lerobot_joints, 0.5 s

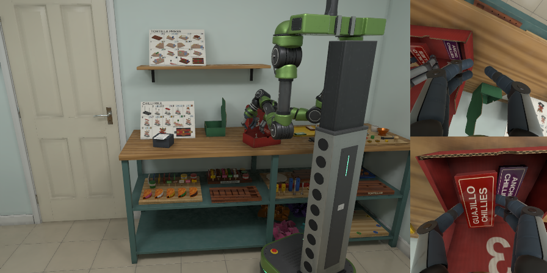R joints -33 14 89 -45 -113 -66, 522 -47 973, 22 -4 -97, 2 100 -4, 51, tips 0 -34 145, 12 35 146, -12 34 147. L joints -18 -8 126 -37 -102 -83, 462 156 1041, 36 -17 -92, 13 98 -13, 20, tips 0 19 146, 12 -18 146, -12 -17 146. Torso joints 762. Base. Camera -1032 1237 1542, 85 -43 -30, -45 -89 -1
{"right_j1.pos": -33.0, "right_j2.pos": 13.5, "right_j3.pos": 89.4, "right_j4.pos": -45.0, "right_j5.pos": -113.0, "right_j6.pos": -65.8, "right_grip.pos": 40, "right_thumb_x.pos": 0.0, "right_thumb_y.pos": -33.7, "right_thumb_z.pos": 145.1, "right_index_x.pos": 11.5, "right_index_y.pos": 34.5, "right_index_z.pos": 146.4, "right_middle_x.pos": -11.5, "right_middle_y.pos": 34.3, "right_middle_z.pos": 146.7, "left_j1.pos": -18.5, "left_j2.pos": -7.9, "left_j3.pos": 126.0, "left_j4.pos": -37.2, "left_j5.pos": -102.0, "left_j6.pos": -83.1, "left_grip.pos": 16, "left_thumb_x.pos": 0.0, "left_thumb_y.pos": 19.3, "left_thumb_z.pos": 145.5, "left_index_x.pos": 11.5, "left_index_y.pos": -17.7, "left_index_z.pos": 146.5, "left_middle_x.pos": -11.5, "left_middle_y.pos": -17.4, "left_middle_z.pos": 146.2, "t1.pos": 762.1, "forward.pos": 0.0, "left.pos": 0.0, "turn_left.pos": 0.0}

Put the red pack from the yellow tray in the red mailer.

{"right_j1.pos": -31.7, "right_j2.pos": 19.0, "right_j3.pos": 70.4, "right_j4.pos": -40.8, "right_j5.pos": -109.1, "right_j6.pos": -58.3, "right_grip.pos": 29, "right_thumb_x.pos": 0.0, "right_thumb_y.pos": -29.7, "right_thumb_z.pos": 144.6, "right_index_x.pos": 11.5, "right_index_y.pos": 31.0, "right_index_z.pos": 145.9, "right_middle_x.pos": -11.5, "right_middle_y.pos": 30.3, "right_middle_z.pos": 146.2, "left_j1.pos": -18.5, "left_j2.pos": -7.9, "left_j3.pos": 126.1, "left_j4.pos": -37.2, "left_j5.pos": -102.0, "left_j6.pos": -83.1, "left_grip.pos": 16, "left_thumb_x.pos": 0.0, "left_thumb_y.pos": 19.6, "left_thumb_z.pos": 145.2, "left_index_x.pos": 11.5, "left_index_y.pos": -17.1, "left_index_z.pos": 147.0, "left_middle_x.pos": -11.5, "left_middle_y.pos": -17.4, "left_middle_z.pos": 146.8, "t1.pos": 762.1, "forward.pos": -0.1, "left.pos": -0.1, "turn_left.pos": 0.0}
